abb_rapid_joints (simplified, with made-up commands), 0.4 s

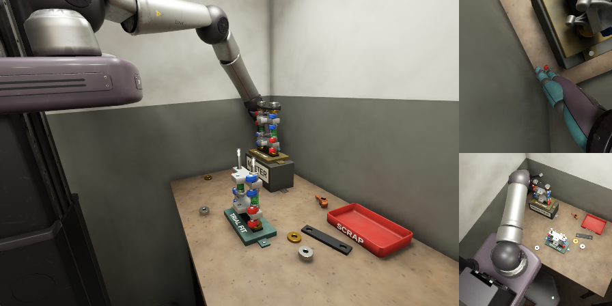R joints -25 89 11 45 135 -29 33, 717 307 109, 82 28 -50, -39 -35 -85, 30, tips 55 104 75, 26 144 97, 5 153 102, -17 142 101, -40 120 88. Torso joints 901. Base. Camera 165 -512 372, 33 89 -30, 93 -36 -6
MoveAbsJ [-25.2,88.6,11.3,45.4,135.4,-29.3,32.8], v10, fine, tool0;
g_MoveTo 29.9;
Set_thumb [55.3,103.6,74.7];
Set_index [26.5,143.7,96.9];
Set_middle [5.1,153.3,102.2];
Set_ring [-17.4,141.8,101.5];
Set_little [-39.6,120.3,88.5];
Set_torso [901.4];
Set_base [0.0,0.0,0.0];

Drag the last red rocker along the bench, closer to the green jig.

MoveAbsJ [-24.6,87.0,13.0,50.3,132.2,-23.2,27.1], v80, fine, tool0;
g_MoveTo 30.1;
Set_middle [0.6,153.4,102.0];
Set_ring [-18.1,145.0,97.3];
Set_little [-40.3,122.9,84.9];
